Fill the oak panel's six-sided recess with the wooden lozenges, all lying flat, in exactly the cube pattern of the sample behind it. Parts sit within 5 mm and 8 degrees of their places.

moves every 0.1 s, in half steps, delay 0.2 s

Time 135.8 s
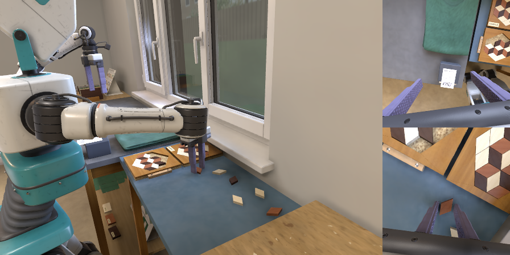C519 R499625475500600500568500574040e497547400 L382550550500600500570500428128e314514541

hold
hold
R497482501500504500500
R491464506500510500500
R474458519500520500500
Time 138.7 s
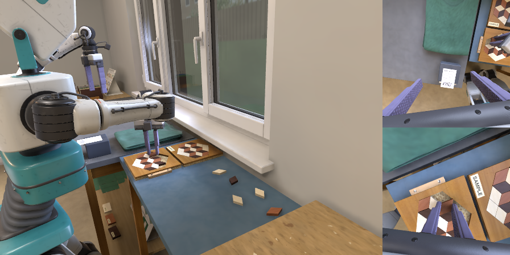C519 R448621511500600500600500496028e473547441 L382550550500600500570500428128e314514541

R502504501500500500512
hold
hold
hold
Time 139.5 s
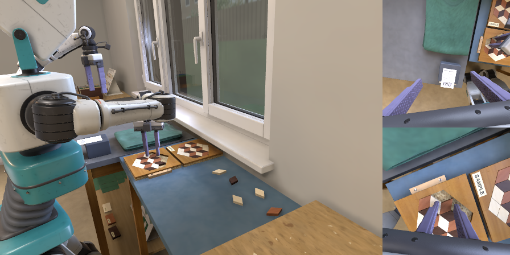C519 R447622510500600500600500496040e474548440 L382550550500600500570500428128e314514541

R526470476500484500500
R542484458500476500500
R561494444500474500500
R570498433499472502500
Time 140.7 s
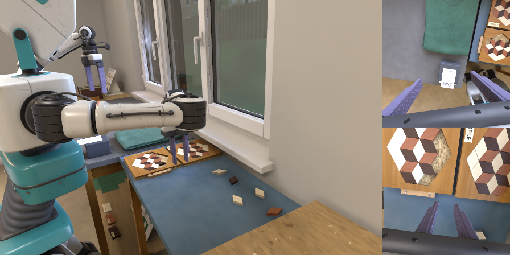C519 R484616475500600500589500546040e497543403 L382550550500600500570500428128e314514541

R573500428500474500500
R575500429498472499500
R575500429498472499500
R575500429498472499500
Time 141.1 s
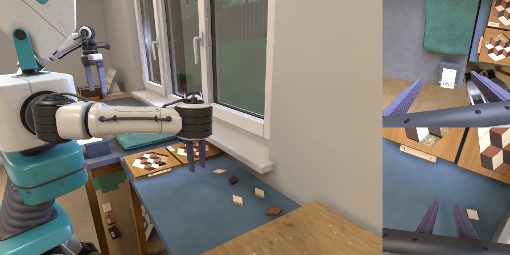C519 R501616459500600501578500563040e499542385 L382550550500600500570500428128e314514541

R576500427498474499500
R576500427500474500500
R575500429500472500500
R575500429498472499500e494490468
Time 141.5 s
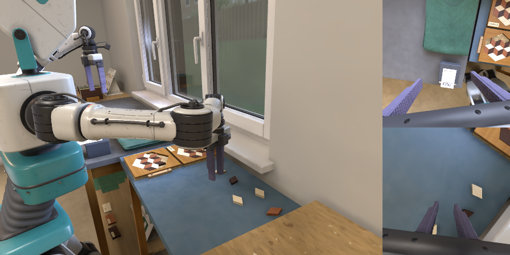C519 R518616443500600500563500578040e498542372 L382550550500600500570500428128e314514541

R575500429498472499500
R575500429500472500500
R573504428500474500500
R575506429499474497500
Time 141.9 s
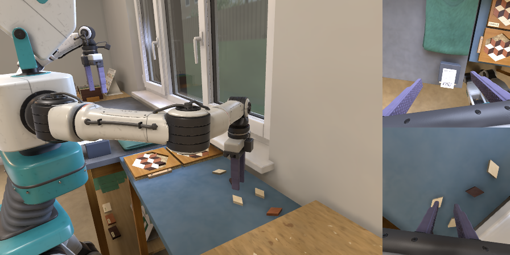C519 R534616427500600500544500590040e497540363 L382550550500600500570500428128e314513541

R572512434499472497500
R564518438498472499500
R547518454498478499500
R531514472499486497500
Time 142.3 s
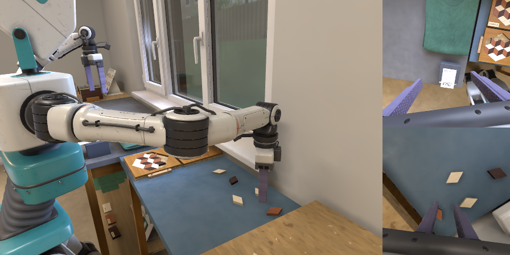C519 R550618411499600500525500597040e496541360 L382550550500600500570500428128e314513541

R515506488499492497500
R505502496
hold
hold
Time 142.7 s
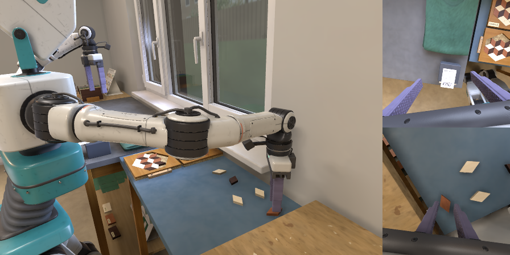C519 R556620406500600500516500599040e496542362 L382550550500600500570500428128e314513541

R497512498
R496522495
R498522496
R498516499
hold
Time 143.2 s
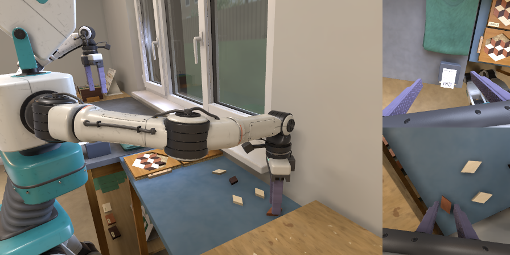C519 R556623405500600500516500599040e496543361 L382550550500600500570500428128e314513541

hold
R500500500500500500460
hold
hold
hold
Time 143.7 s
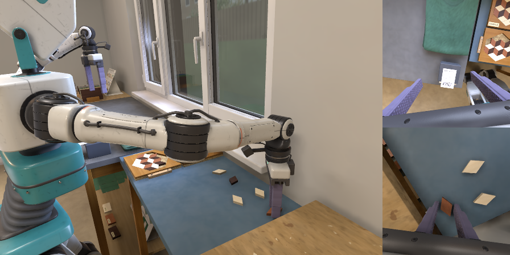C519 R555625405500600500516500599040e496544361 L382550550500600500570500428128e314513541

hold
hold
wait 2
R498482503500498500500
R490464508500496500500
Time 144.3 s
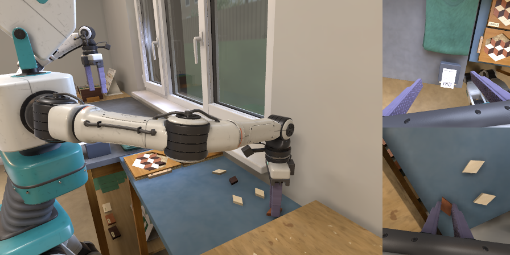C519 R555625405500600500516500599028e496544361 L382550550500600500570500428128e314513541

R473458521500492500500
R456462536500488500500
R441478550499488502500
R427492561501486503500
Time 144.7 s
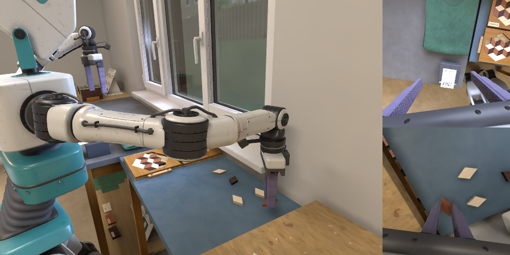C519 R551618409501600500511500599028e495542359 L382550550500600500570500428128e314513541

R422500565501486503500e503494507 L500500500
R422500565502486501500
R422500565502486501500
R422502565499486502500
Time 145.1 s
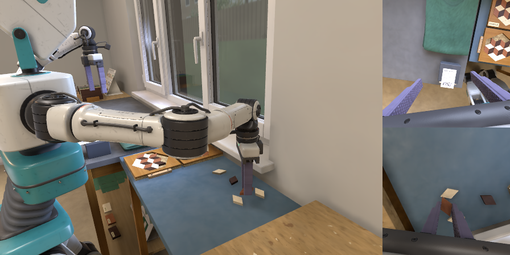C519 R536616422501600500501500600028e495540358 L382550550500600500570500428128e314513541

R422502565499486502500
R422500565501486503500
R423500563502488501500
R423500563500488500500e510498548
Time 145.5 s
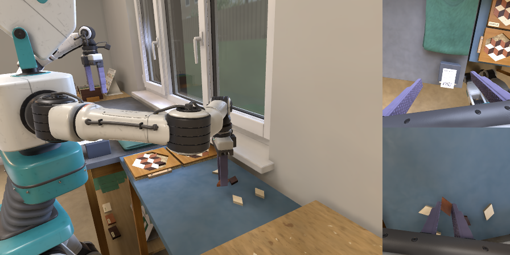C519 R518616436501600500490501599028e497541364 L382550550500600500570500428128e314513541

R424500566500486500500e510494553
R424498566502486501500
R423500563501486503500
R423500563499486502500
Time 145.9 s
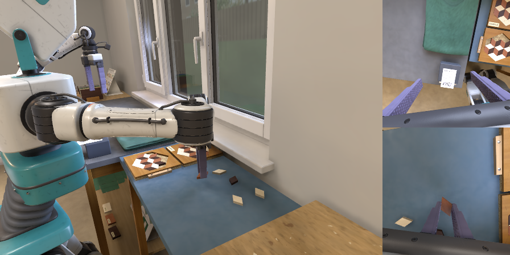C519 R501616451501600500480500598028e499541374 L382550550500600500570500428128e314514541

R422500565500486500500
R422500565502486501500
R423500563502486501500
R425500564500486500500
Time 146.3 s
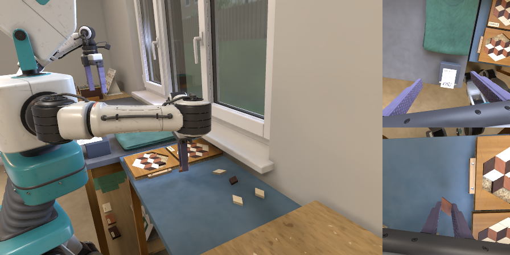C519 R484616465500600499469501595028e499542390 L382550550500600500570500428128e314514541

R430504560500486500500
R438508551502488501500
R455508538502490501500
R470508526502492501500
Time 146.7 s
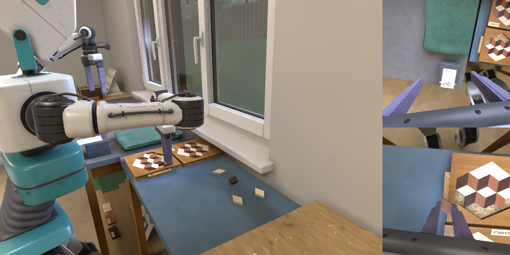C519 R468616479500600499459501591028e495543408 L382550550500600500570500428128e314514541

R483506516502494501500
R491504506
hold
hold
